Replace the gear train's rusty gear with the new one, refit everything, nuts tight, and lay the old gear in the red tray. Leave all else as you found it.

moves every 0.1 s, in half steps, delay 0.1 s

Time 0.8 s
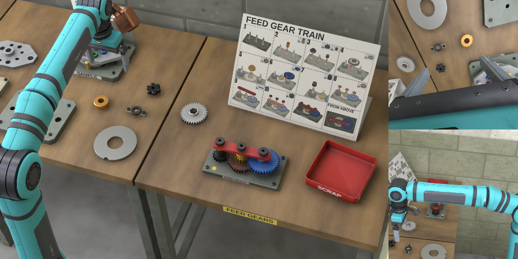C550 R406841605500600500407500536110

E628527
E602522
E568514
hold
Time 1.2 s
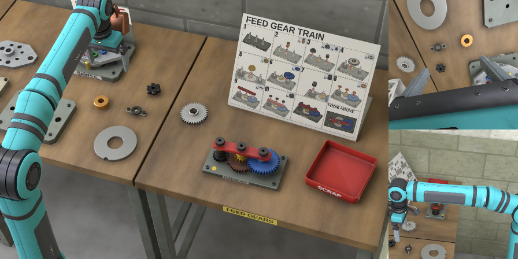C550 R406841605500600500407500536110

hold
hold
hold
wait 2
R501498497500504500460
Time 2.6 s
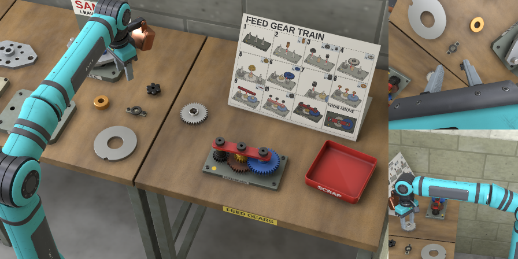C550 R421843594499600500446499584044

R608510421498598499500
R607510422498598499500
R607508421498600498500
R608508422498600498500
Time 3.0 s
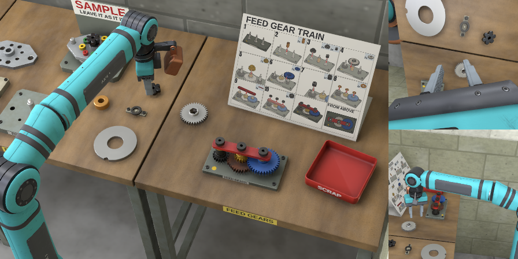C550 R440845581499600500502500600044

R608510422498600498500
R608510421499598498500
R608510421499598498500
R606510421499598498500
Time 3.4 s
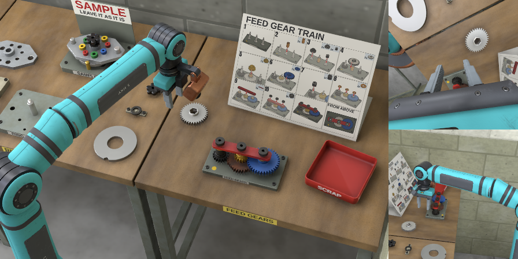C550 R459847568499600501559500581044

R605510422499600499500
R604512425498600499500
R592520434498598499500
R574530446498596499500
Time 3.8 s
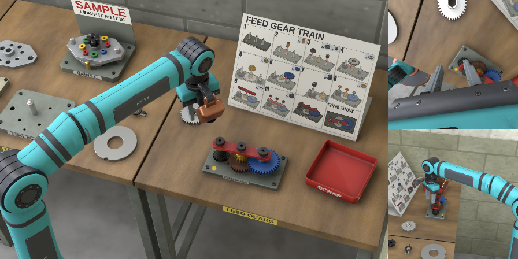C550 R478849555499600501594500533044

R546534464498584500500
R523534481498566498500
R507522491498540498500
hold
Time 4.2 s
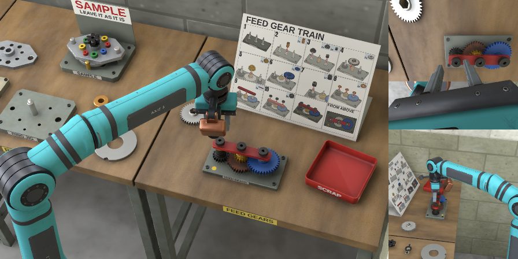C550 R488855548499600501598501482044

R498500499500506500500
hold
hold
R497506490500514500500
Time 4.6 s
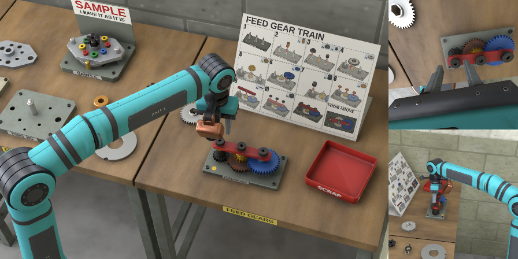C550 R488857547500600500597500474044

R498516484500530500500
R499536482500552500500
R499550485500564500500
R499550492500564500500
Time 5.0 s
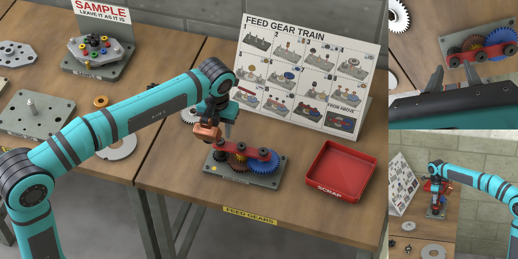C550 R488859545500600500591500459044

R497538495500552500500
R498520497500532500500
hold
hold
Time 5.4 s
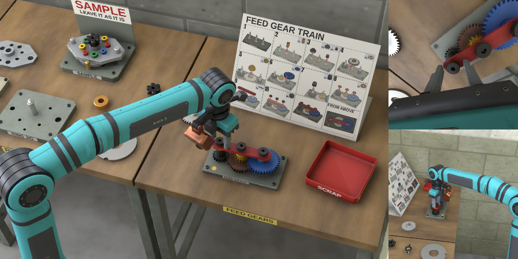C550 R488867544500600500573500432044

hold
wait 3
R496494498
hold
hold
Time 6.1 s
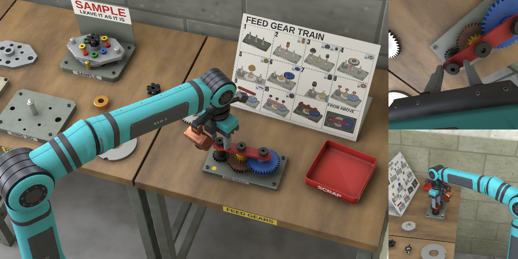C550 R488867544500600500572500431044

R496496498
hold
hold
R497498500500500500476
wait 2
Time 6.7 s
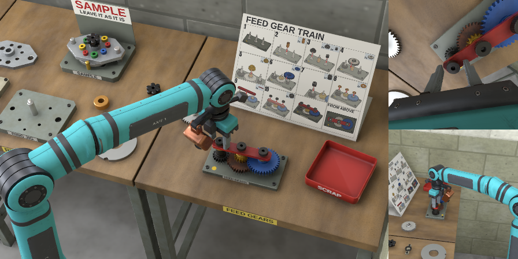C550 R488867544500600500572500431035

hold
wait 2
R497498500500454500490
R497498500500408500500
R497498500500372500500
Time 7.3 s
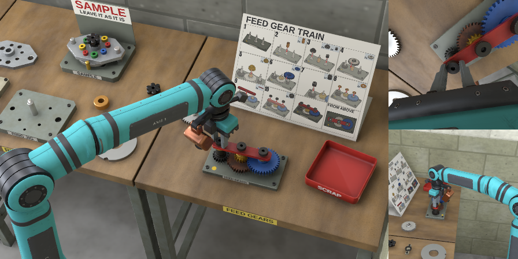C550 R488867544500600500576500435027

R497498499502364499500
R496498499502360499500
R496498501502360500500
R496498500500360500500
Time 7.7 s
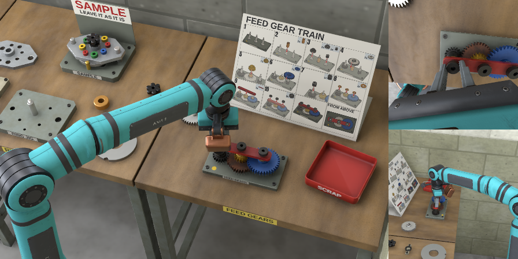C550 R488867544500600500600500508027

R496498501500360500500
R496498500500360500500
R496498499500360500500
R494498499500360500500
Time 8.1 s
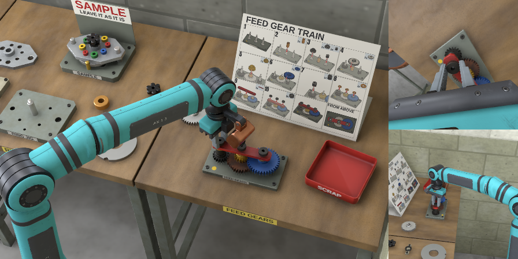C550 R488867544500600500561500579027

R495498498500360500500
R494498499500360500500
R494498498500360502500
R494498499500360502500
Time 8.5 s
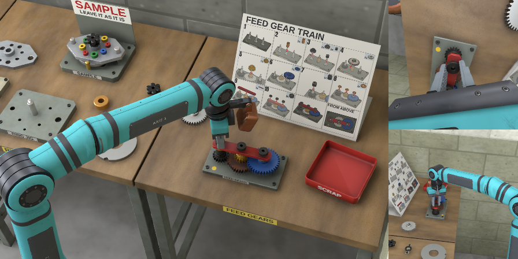C550 R488867544501600500482500598027

R494498498499360502500
R494498498501360503500
R494498497501362501500
R495498496501362502500
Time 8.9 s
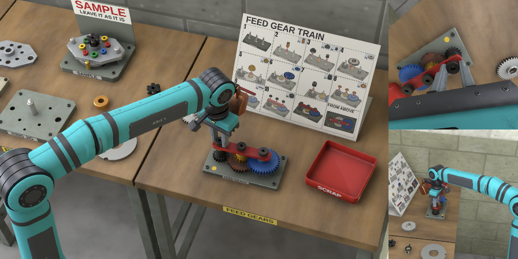C550 R488867544501600500415501552027

R495496498500360500500
R495496497498360500500
R496496498498360500500
R497496497498360499500
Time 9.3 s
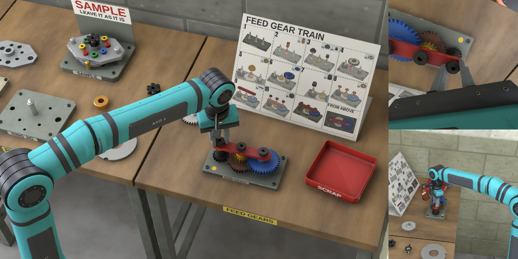C550 R488867544500600501404501472027

R496496498500360500500
R497496497500360500500
R498496497500362500500
R496496497500362500500
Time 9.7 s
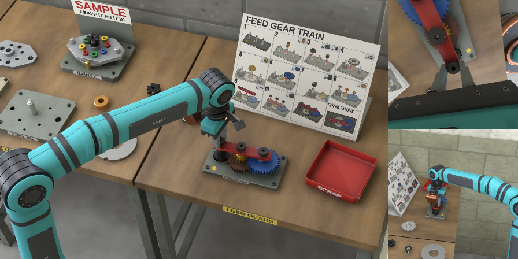C550 R488867544500600501457501410027

R498496499500370500500
R498496498500408500500
R498498500500452500500
hold
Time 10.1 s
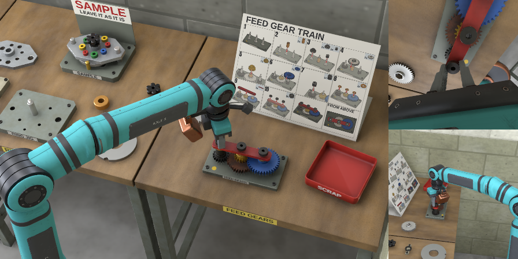C550 R488867544500600500531501405027

hold
hold
R498498499498500499510
R498500499498508499508
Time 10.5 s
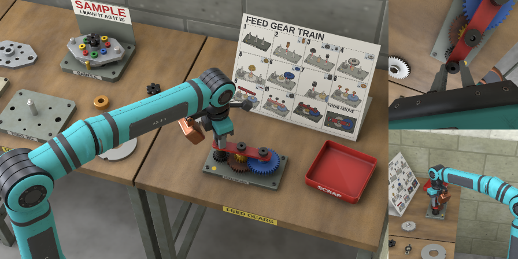C550 R488867544500600500537500407027

R498500499500546500500
R498498499500590500500
R498496499500624500500
R498496500500636500500
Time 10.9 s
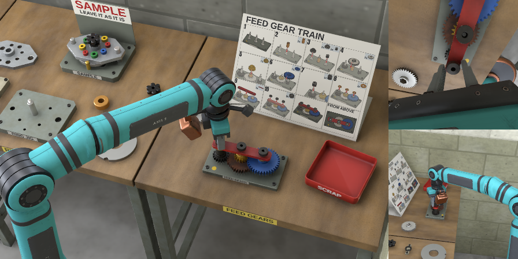C550 R488867544500600500506500400035

R496498498500638500500
R498498499500638500500
R497498499500638500500
R497498500502638499500
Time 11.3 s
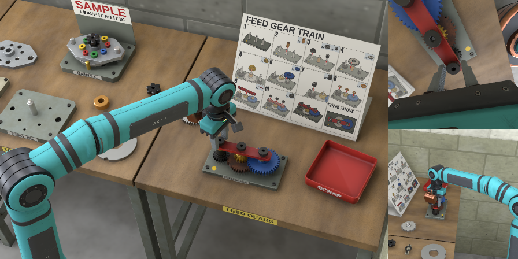C550 R488867544499600500430499429035

R497496497501638498500
R496496498501638498500
R498496499500640500500
R498498500500640500500
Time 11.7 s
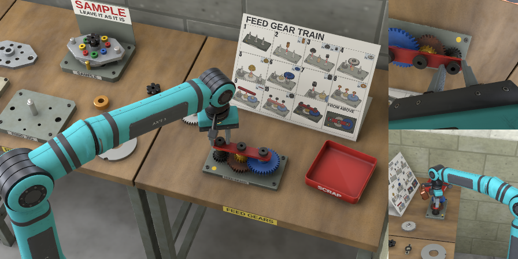C550 R488867544500600500400500504035

R498498498500638500500
R497498499500638500500
R497496499500638500500
R497498500499638499500
